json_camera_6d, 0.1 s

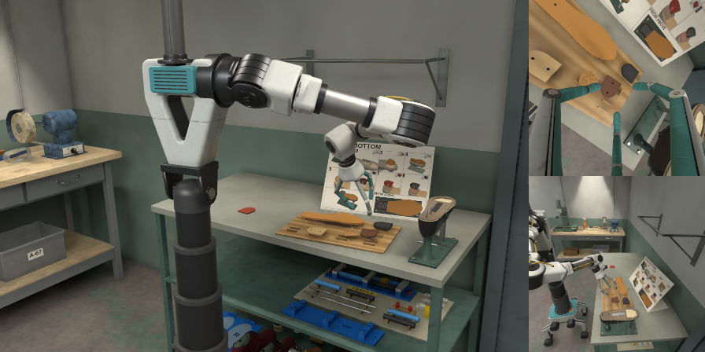R 340 100 1683, 37 72 58, 90 -14 -41, 71, tips 0 -42 200, 36 21 200, -36 21 199. Base. Camera 1501, -3 -96 -27
{"arm": {"position": [0.340, 0.100, 1.683], "rotation": [0.213, -0.679, 0.703, 0.903, -0.138, -0.407], "gripper": 0.071, "thumb": [0.000, -0.042, 0.200], "index": [0.036, 0.021, 0.200], "middle": [-0.036, 0.021, 0.199]}, "base": [0.000, 0.000, 0.000]}

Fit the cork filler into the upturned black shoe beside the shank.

{"arm": {"position": [0.304, 0.128, 1.707], "rotation": [0.216, -0.554, 0.804, 0.946, -0.086, -0.313], "gripper": 0.071, "thumb": [0.000, -0.042, 0.200], "index": [0.036, 0.021, 0.199], "middle": [-0.036, 0.021, 0.200]}, "base": [0.000, 0.000, 0.000]}
